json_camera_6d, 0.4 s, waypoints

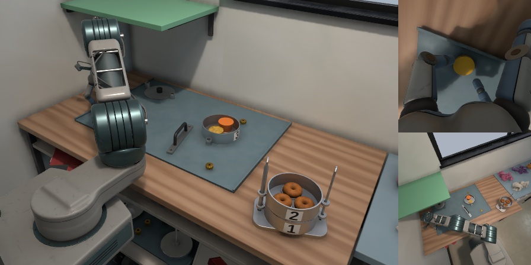R -355 -116 1299, -4 81 58, 85 -29 45, 65, tips 0 -42 158, 124 0 138, 0 42 158, -124 0 138. Base. Camera 667, 2 -84 -55
{"arm": {"position": [-0.355, -0.116, 1.299], "rotation": [-0.532, -0.510, 0.677, 0.846, -0.286, 0.449], "gripper": 0.065, "thumb": [0.000, -0.042, 0.158], "index": [0.124, 0.000, 0.138], "middle": [0.000, 0.042, 0.158], "ring": [-0.124, 0.000, 0.138]}, "base": [0.000, 0.000, 0.000]}

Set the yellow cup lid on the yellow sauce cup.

{"arm": {"position": [-0.360, -0.104, 1.309], "rotation": [-0.538, -0.506, 0.674, 0.841, -0.280, 0.462], "gripper": 0.065, "thumb": [0.000, -0.042, 0.158], "index": [0.124, 0.000, 0.138], "middle": [0.000, 0.042, 0.158], "ring": [-0.124, 0.000, 0.138]}, "base": [0.000, 0.000, 0.000]}
